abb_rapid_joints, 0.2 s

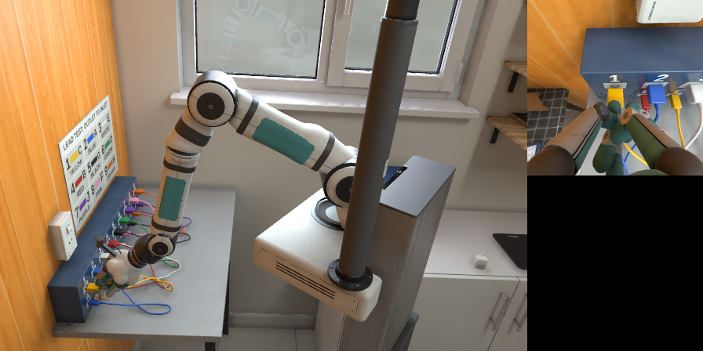R joints -36 55 112 -2 -35 146, 566 379 99, 59 46 -67, -8 -79 -61, 22, tips 0 24 108, -23 9 81, 14 20 147, 4 -8 128, -23 -7 147. Torso joints 872. Base. Camera -285 824 944, 51 -71 -48, -80 -60 5
MoveAbsJ [-36.3,54.6,111.8,-2.0,-34.7,145.8], vmax, fine, tool0;
g_MoveTo 21.8;
Set_thumb [0.0,23.6,108.3];
Set_index [-22.5,9.0,81.1];
Set_middle [14.1,19.9,146.6];
Set_ring [4.2,-7.8,128.2];
Set_little [-23.2,-7.3,146.8];
Set_torso [872.2];
Set_base [0.0,0.0,0.0];

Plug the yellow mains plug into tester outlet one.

MoveAbsJ [-36.4,53.9,112.7,-1.2,-31.9,144.0], vmax, fine, tool0;
g_MoveTo 28.5;
Set_thumb [0.0,28.3,100.2];
Set_index [-19.5,6.9,93.6];
Set_middle [14.2,19.9,146.5];
Set_ring [8.1,-11.7,122.3];
Set_little [-23.0,-7.4,146.9];
